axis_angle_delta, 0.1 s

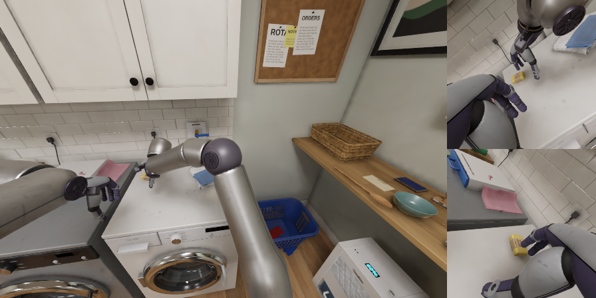R 669 -217 129, 7 0 -100, 100 -3 7, 85, tips 49 17 137, 29 120 134, 5 117 138, -17 110 133. L 526 -27 213, 0 0 -100, -82 58 0, 61, tips 17 -13 137, 26 -89 138, 6 -90 138, -15 -90 134. Camera 34 -64 619, 61 -61 -51, -70 -71 0

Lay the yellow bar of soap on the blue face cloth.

right position: 0.0 0.0 0.0; gripper: 4.5; thumb: 2.3 8.9 -5.0; index: 0.4 3.6 -2.5; middle: 0.0 5.1 -2.4; ring: -0.5 4.6 -2.3
left position: 0.0 0.0 0.0; gripper: 6.1; thumb: 0.0 0.0 0.0; index: 0.0 0.0 0.0; middle: 0.0 -0.1 0.0; ring: 0.0 0.0 0.0
